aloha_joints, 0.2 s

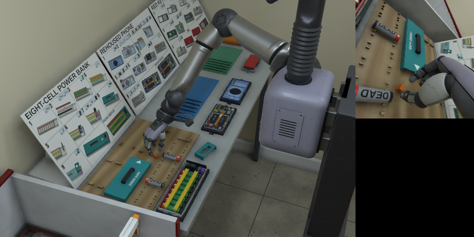R joints 110 21 30 100 23 0 -95, 485 -14 37, 0 0 -100, 51 86 0, 10, tips 12 23 104, 13 55 105, 6 36 63, -8 34 55. Torso joints 826. Base. Camera -64 1010 1065, 33 -72 -61, -92 -40 -1
[1.917, 0.368, 0.519, 1.738, 0.402, -0.006, -1.660, 0.13, 0.012, 0.023, 0.104, 0.013, 0.055, 0.105, 0.006, 0.036, 0.063, -0.008, 0.034, 0.055, 0.826, 0.000, 0.000, 0.000]

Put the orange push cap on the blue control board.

[1.906, 0.370, 0.524, 1.734, 0.399, -0.002, -1.662, 0.13, 0.012, 0.023, 0.104, 0.013, 0.055, 0.105, 0.006, 0.036, 0.063, -0.008, 0.034, 0.055, 0.826, 0.000, 0.000, 0.000]
